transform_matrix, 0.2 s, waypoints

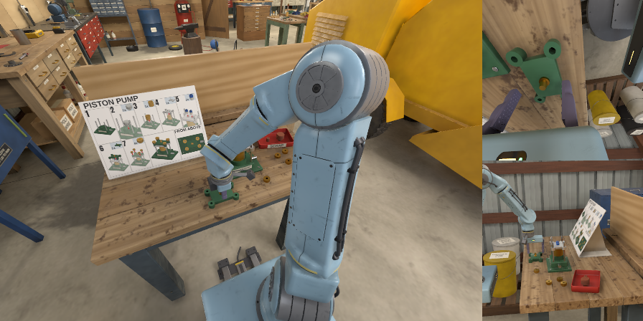R 392 63 48, 1 -1 -100, -100 0 -1, 70. Base. Camera 16 153 573, 67 -28 -69, -38 -92 0
matrix: 0.002 -1.000 0.005 0.392 -1.000 -0.002 -0.007 0.063 0.007 -0.005 -1.000 0.048; gripper: 0.070
base: 0.000 0.000 0.000

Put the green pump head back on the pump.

matrix: 0.003 -1.000 0.007 0.393 -1.000 -0.003 -0.008 0.062 0.008 -0.007 -1.000 0.022
